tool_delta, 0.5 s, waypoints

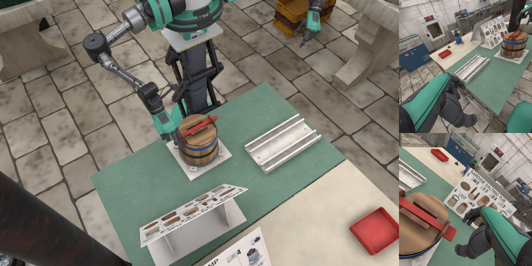R -147 1040 664, 3 100 1, 56 0 -83, 55, tips 15 12 125, 24 81 126, 6 81 125, -10 40 66, -21 39 60. L 454 989 1175, -37 93 -5, -12 0 99, 46, tips 15 -5 124, 15 -88 126, 6 -44 74, -10 -41 65, -21 -39 60. Base. Camera 1287, -3 84 54, 100 3 0

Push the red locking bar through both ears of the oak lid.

R455498453500500500501t500500500i500500500m500500500l500500500 L500500500500500500501t500500500i500500500m500500500r500500500l500500500 B500500500
